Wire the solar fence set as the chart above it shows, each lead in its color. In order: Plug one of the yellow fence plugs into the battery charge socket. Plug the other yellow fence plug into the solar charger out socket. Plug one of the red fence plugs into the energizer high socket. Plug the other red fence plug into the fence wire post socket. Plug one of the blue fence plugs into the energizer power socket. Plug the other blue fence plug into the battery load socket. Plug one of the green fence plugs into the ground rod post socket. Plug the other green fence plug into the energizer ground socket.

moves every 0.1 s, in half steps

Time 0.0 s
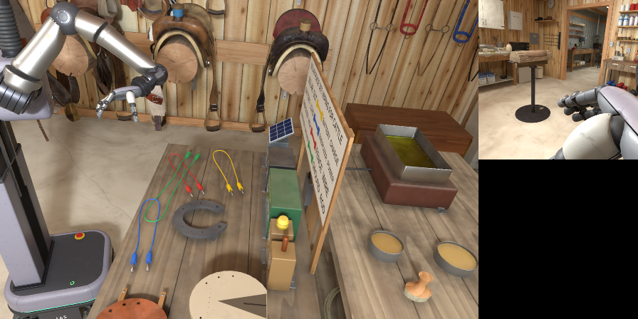C533 R416617472503560420407474476081t513490603i518589604m503590605r489590602e372562516

R498498501
B503501498
B510505494
B521510487
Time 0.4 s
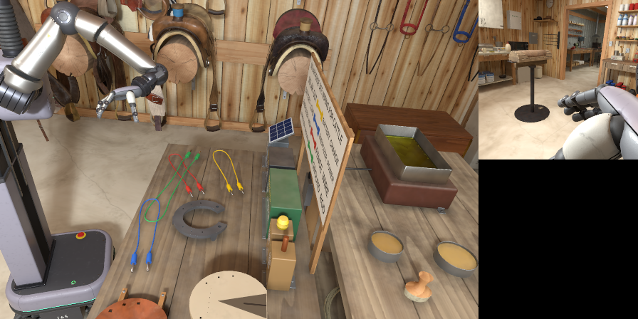C533 R417617472503561421406474477081t513490603i518589604m503590605r489590602e374562516

R504500507 B532515481
B541519475
B549522470
B556525465
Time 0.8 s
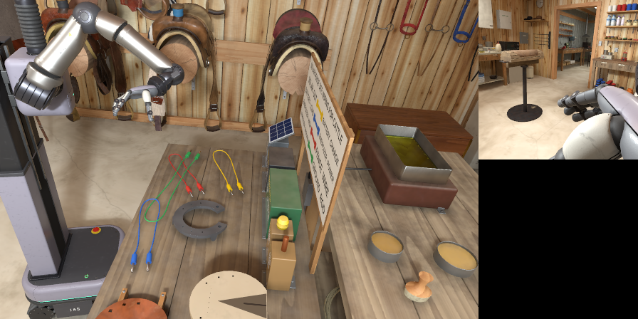C533 R428617476497560420405474484081t513490603i518589604m503590605r489590602e386562523

B561527462
B564528461
B565528460
B564528461
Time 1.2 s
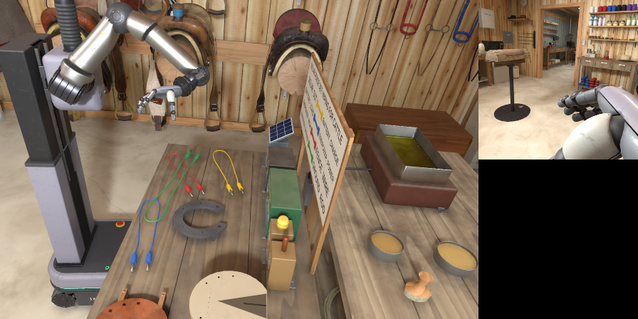C533 R444617481488560421404474495081t513490603i518589604m503590605r489590602e407562531

B561527462
B556525466
R496498500 B549522470
B541518475
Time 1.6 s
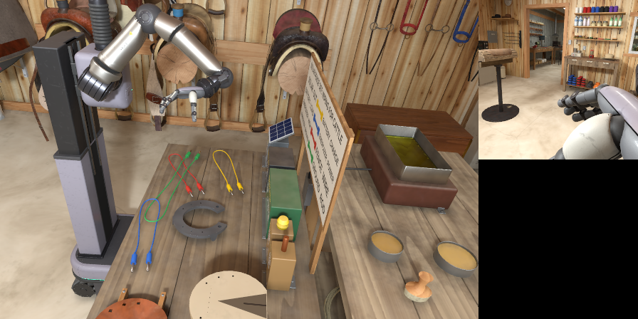C533 R459617483480560423404473504081t513490603i518589604m503590605r489590602e427562537

B532514480
B522510486
B511505493
hold
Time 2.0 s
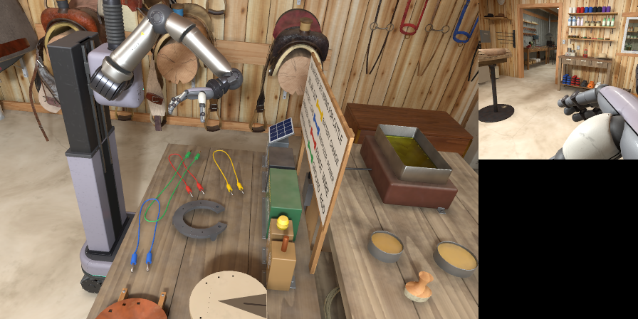C533 R464617483478560423404473507081t513490603i518589604m503590605r489590602e436562538

hold
hold
hold
hold
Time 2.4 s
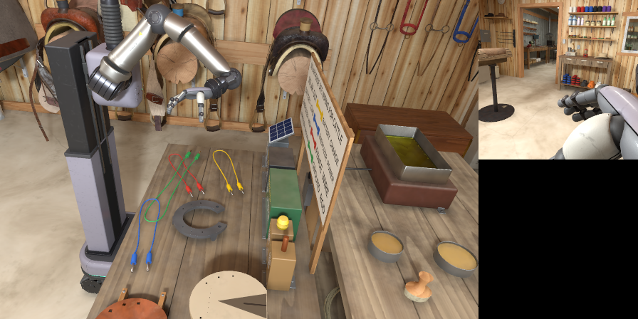C533 R463617482478560423404474507081t513490603i518589604m503590605r489590602e436562538

hold
hold
hold
Rm500498500
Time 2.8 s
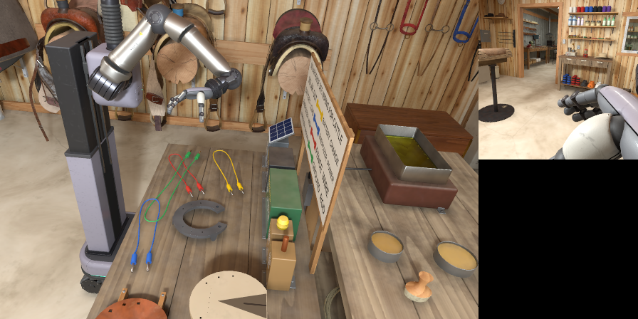C533 R463617482478560423404474507081t513490603i518589604m503590605r489590602e436562538

Ri498500500m500483498r500489501
Ri496500500m500460486r500467495
Ri496500500m501453466r501449473
Ri497500500m502467462r502457459
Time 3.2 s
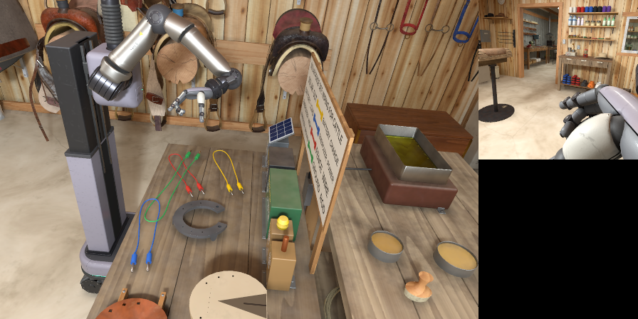C533 R463617482478560423404474507064t513490603i514589604m504543582r490545587e436562538

Rm502487472r502479460
Rm501497488
Rm500499496r500500492
Rt500501500i500499500r500500498
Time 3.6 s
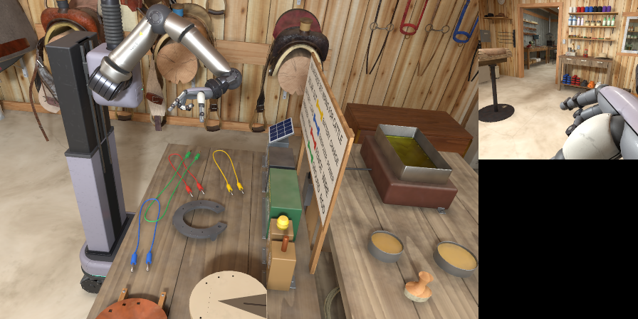C533 R463617482478560423404474507061t513490603i513589604m505537563r492534556e436562538

R506508505t500510501i500491501r500500499
R515524511t500514501i500486501e518514490
R532548521503498500500t500514501i500485501e530526477
R548570530506496498500t500512500i500487500
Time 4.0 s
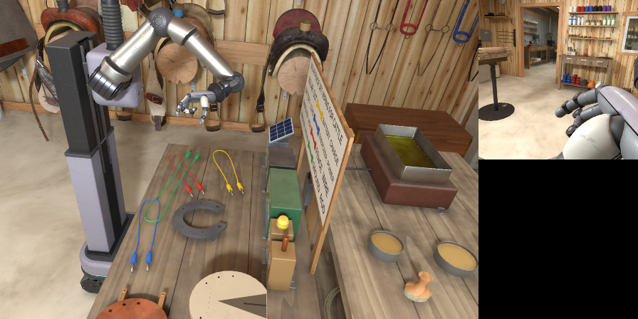C533 R467622485478561424404473506038t513504605i513573605m505536563r492534556e438564537

R560586536514490495500t500512500i500487500
R565592540519486492500t500513500i500488500
R563592541524484488500t500510500i500495500
R562588540526482484500t500503500i500496500
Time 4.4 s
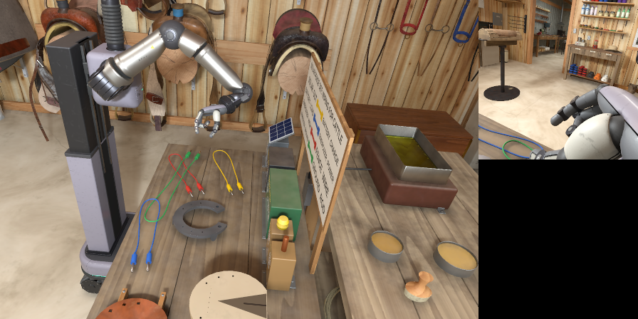C533 R478638491487570430403478496019t513517605i513562605m505536563r492534555e446573534

R558584538526482482500t500505499i500491499m500500499e526534477
R558582538528480481500t500499500i500499500m501500500e522530472
R557582536528480481500t500507499i500494499
R557584536527480479500t500501500i500502500
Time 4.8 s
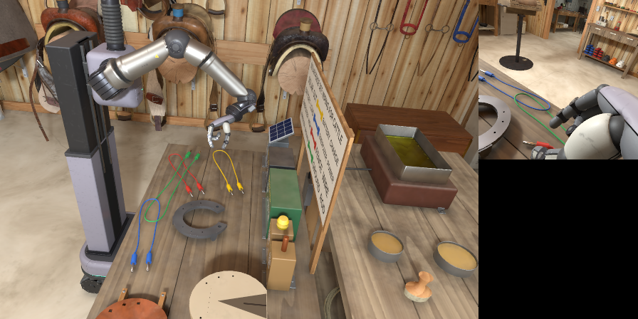C533 R489653498502581441402490483013t513521604i513556605m506536562r492534555e450579530

R558586538525480480500m499500500e523542477
R560590536523480481500m499500500e524550478
R558594530519480485500
R554598521515482487500
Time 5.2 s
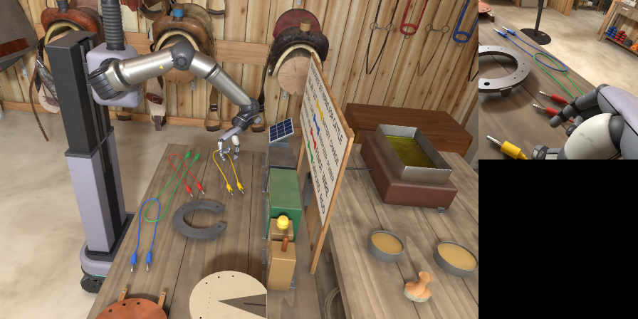C533 R500670504517587453404503471015t513520604i513558605m505536562r492534555e455587527

R542588512510488490500
R527572500505492494500
R512544496
R503522498
